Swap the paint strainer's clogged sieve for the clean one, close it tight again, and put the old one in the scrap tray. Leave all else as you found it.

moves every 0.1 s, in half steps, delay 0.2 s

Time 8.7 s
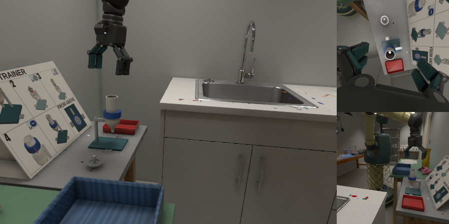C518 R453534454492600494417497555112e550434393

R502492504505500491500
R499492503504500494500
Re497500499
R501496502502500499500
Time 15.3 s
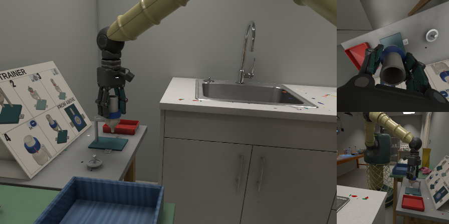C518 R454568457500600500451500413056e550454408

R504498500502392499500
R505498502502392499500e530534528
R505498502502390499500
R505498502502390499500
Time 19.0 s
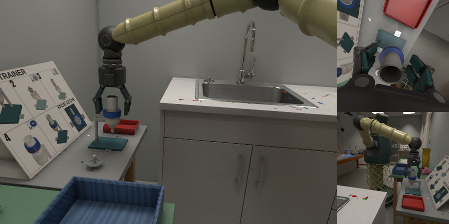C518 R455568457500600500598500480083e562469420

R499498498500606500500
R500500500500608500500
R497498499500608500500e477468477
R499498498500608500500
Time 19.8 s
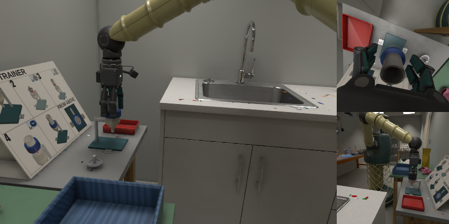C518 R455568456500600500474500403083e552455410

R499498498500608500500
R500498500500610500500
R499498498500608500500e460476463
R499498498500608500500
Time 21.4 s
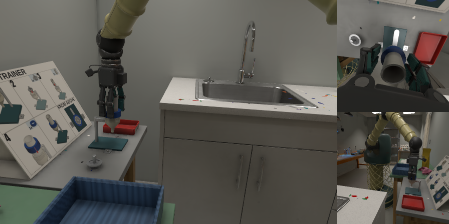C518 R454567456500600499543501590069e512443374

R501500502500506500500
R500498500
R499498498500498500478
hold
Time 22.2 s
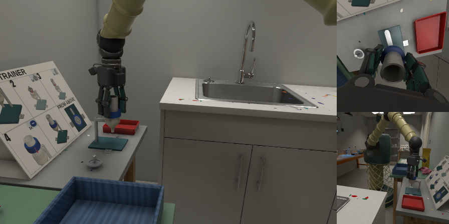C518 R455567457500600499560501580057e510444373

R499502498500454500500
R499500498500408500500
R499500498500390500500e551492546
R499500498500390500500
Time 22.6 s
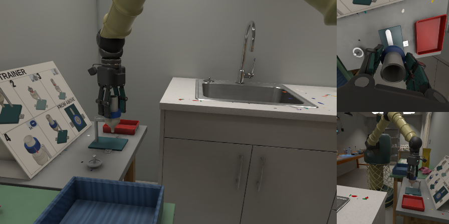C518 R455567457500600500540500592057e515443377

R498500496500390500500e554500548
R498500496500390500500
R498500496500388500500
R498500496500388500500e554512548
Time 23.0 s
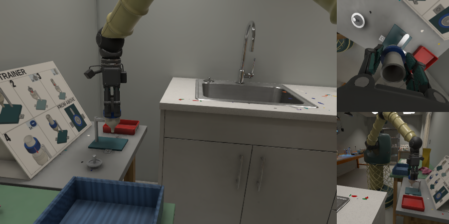C518 R455567457501600500459501591057e526443387

R498500496498390501500
R500500496498390501500
R500500496498390501500
R500502496498390501500e551526547
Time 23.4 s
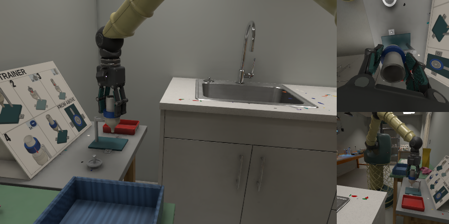C518 R455567457501600501405501530057e536445396

R500502496498390501500
R500502496497390499500
R500502496499390498500e544534540
R503502497499390498500
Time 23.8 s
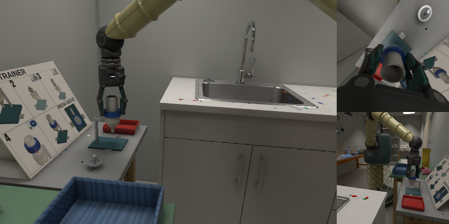C518 R454567457500600501414501450057e546450405

R503502497499390498500
R503502497499390498500
R504502498499390498500e533536531
R504502498500390500500
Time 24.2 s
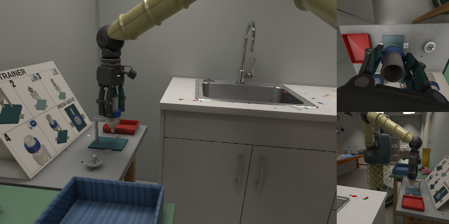C518 R454567457500600501479500402057e554457412

R504502498500390500500
R504502498502390499500e526534524
R504502500502392499500
R504502500500394500500
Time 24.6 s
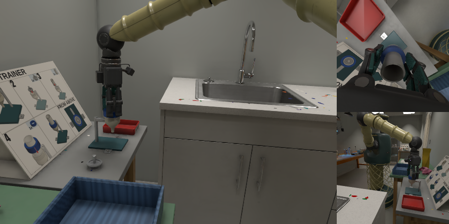C518 R454567456499600500559500419057e559465418

R504502500500394500500e519530518
R504502500502394499500
R504502500500396500500e516530517
R502502499500396500500
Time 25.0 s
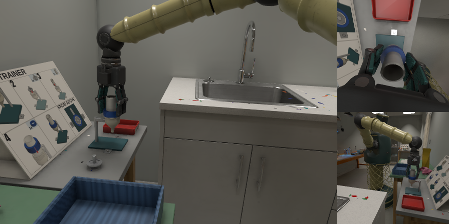C518 R454567456500600500599500487057e563471421

R502502499500396500500
R500504500500394500500e519544518
R500504500500400500500e520554522
R500504500500410500515
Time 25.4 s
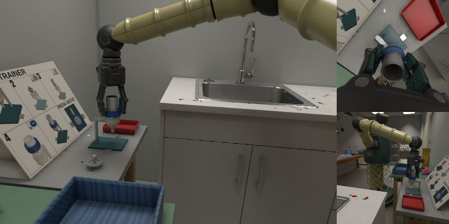C518 R454567456500600499579500562057e566478424

R500504500500436500512e503520507
R499502498500472500500
hold
hold
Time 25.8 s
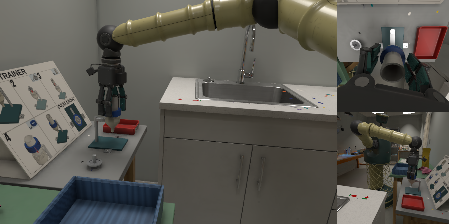C518 R454567456500600499533501594069e568483426

hold
R499498498500508500511
R500498500500544500500
R499498498500584500500
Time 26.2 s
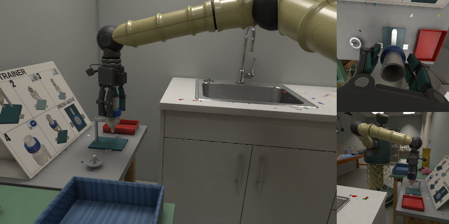C518 R454567456500600499534501594069e568483426

R499498498500602500500e486456482
R498498496500602500500e475438472
R499496498500604500500
R500496500500604500500
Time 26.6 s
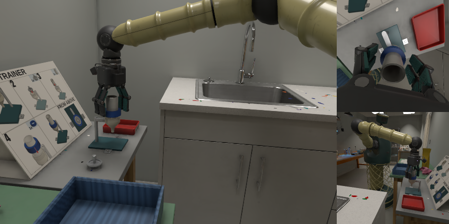C518 R454567456500600499582501557080e564474423

R501498502500604500500
R502500499500604500500
R498498496500604500500
R498496496500608500500
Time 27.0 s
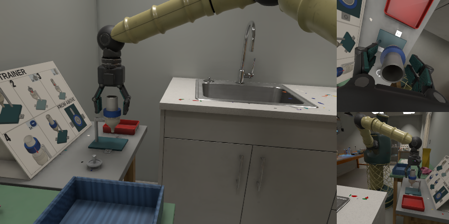C518 R454567457499600499598501481080e560466418

R499496498500608500500e475468478
R500500500500608500500
R500500500500610500500
R499498498500610500500e470470472
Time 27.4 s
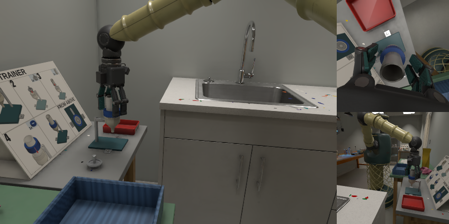C518 R454567456499600500553500415080e555458413

R499496498500608500500
R499498498500608500500
R499500498500610500500
R499498498500610500500e461474465
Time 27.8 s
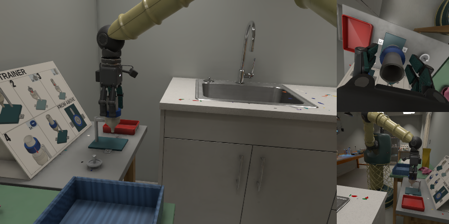C518 R455567456500600501472500404080e547451406

R500496500500608500500
R502500499498608501500
R499500498500608500500
R499498498499608498500e453484457
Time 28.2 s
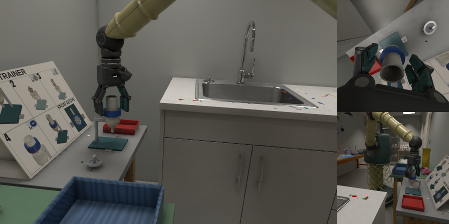C518 R455567456500600500410500457080e538446397

R499496498500608500500
R500498500500608500500
R500500500500608500500
R499500498500610500500e451496458
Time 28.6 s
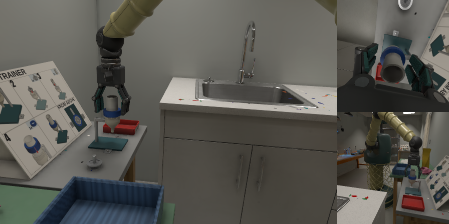C518 R455567456500600500407500538080e527443388

R499500498500608500500
R502498499500608500489
R499500498500608500500
R499500498500608500500e451510458
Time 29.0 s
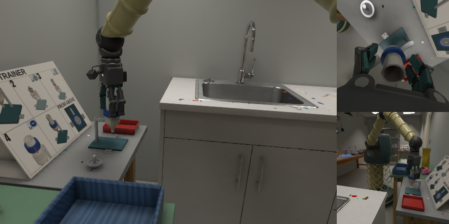C518 R455567456500600500466500594080e516442378

R499500498500602500500
R502500499500590500500
R500500500499562498500
R499498498499526498500
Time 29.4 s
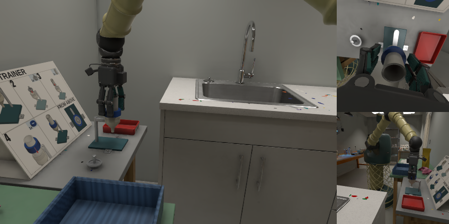C518 R455567456500600500544501590069e506445369

R500500500
R502500499500500500478
hold
hold
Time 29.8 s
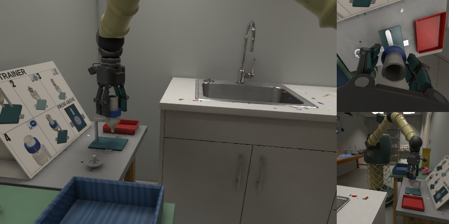C518 R455567456500600499561501579069e504446368

hold
hold
hold
R499500498500452500500
R499500498500406500500e545484539
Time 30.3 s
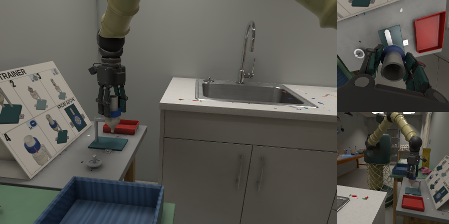C518 R455566457500600499561501579057e504446368

R499500498500390500500
R498500496501390502500
R497500497501388502500
R498500496500388500500
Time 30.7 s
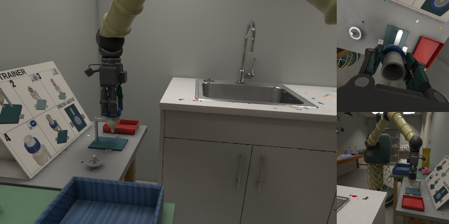C518 R455566457501600500490500599057e514443376

R498500496498390501500e557500551
R498500496498390501500
R498500496498390501500
R498500495498388501500e557510551
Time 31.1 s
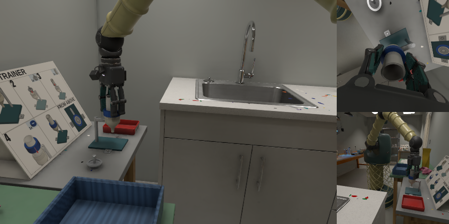C518 R455566457501600501419500559056e525442386

R499500494498388501500
R500500496497388499500
R500500496497390499500e551524547
R500500496499390498500
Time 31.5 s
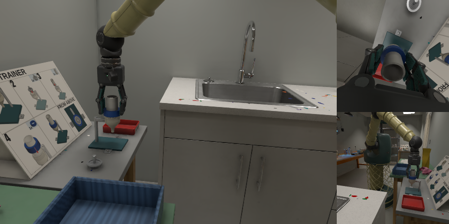C518 R454566457500600501402500479056e536445395

R502500495499390498500
R502500495499388498500e545530544
R503500497499388498500
R504500498500390500500
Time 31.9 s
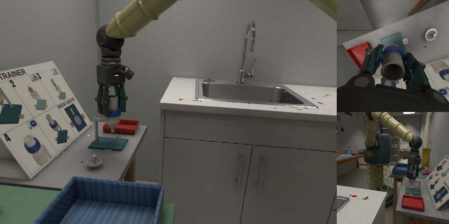C518 R454566457500600501450500413056e546450405

R504500498500390500500
R504500498500390500500e537536534
R504500498500388500500
R504500498502388499500
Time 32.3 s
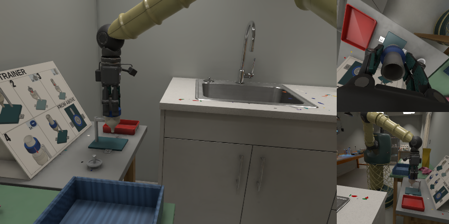C518 R454566456499600500531500405056e554457412

R504500500502390499500e529536527
R504500500500390500500
R504502500500392500500
R503502501500394500500e520532520
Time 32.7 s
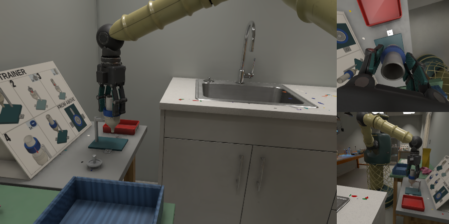C518 R454566456500600500591500459056e560464417

R503502501500394500500
R502502499500394500500
R500502500500394500500e515530515
R500502500500394500500e517540519
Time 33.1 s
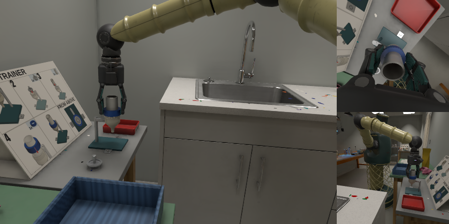C518 R454566456500600499593500537056e563470421

R500502500500404500500e521552523
R502502499500418500523
R500502500500446500500
R499502498500478500500
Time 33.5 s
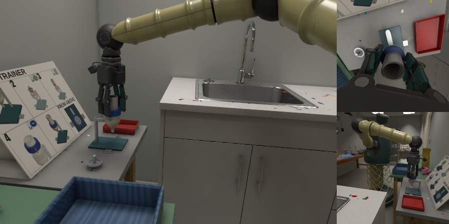C518 R454566456500600499545501589057e567479425

hold
hold
hold
hold
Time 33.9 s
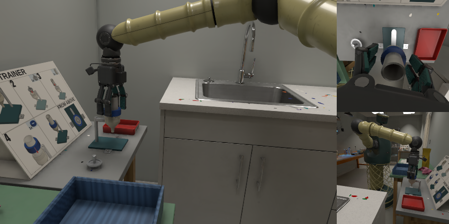C518 R454566456500600499536501593079e567479425

R500494500509508511500
R498488501517514523500e553490505
R500484500518516527500e559490505
R500486500518516527500e556490504
R497486499518516527500
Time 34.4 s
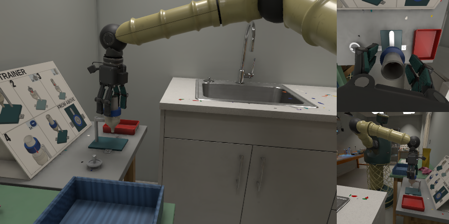C518 R454565457489599508543498590079e575477426

R499486498518516527500
R500486500518518527500
R499488498518518527500
R501488497518516527500
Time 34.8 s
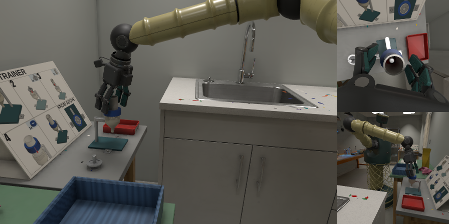C518 R454562457472593524555495584079e585474425

R503486497518516527483e535498500
R503488497518516527500e531506502
R503488497520516526500e528510503
R502490495520516526500e525518507
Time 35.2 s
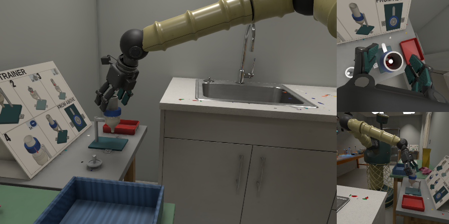C518 R454559456458581540566496575075e592473425

R504492494518516525500
R503494497511510515500
hold
hold
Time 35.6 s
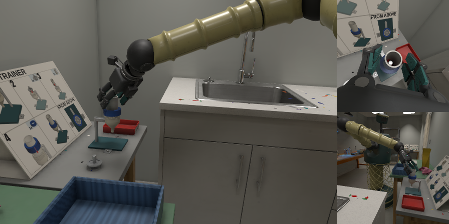C518 R455558456450567555574500567062e596477426

R499500498500500500500
hold
hold
R499502498
R500502496500500500467
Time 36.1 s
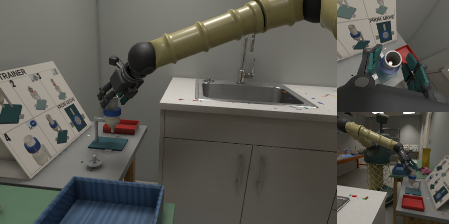C518 R455557456450566556575500566062e596477426

hold
hold
R500500500
hold
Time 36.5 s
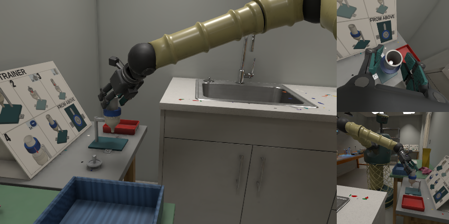C518 R455558455450566556575500566038e596477427

hold
R499498498
R499492498
R499482498
R499470498
R499462498
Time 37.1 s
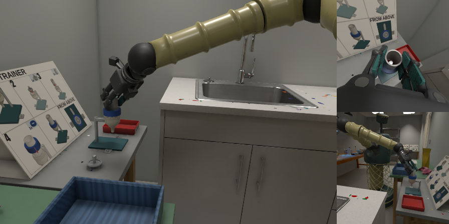C518 R455557455450566556575500566038e597476426

R500458500e510486493
R500460500e511490495
R500474500
hold
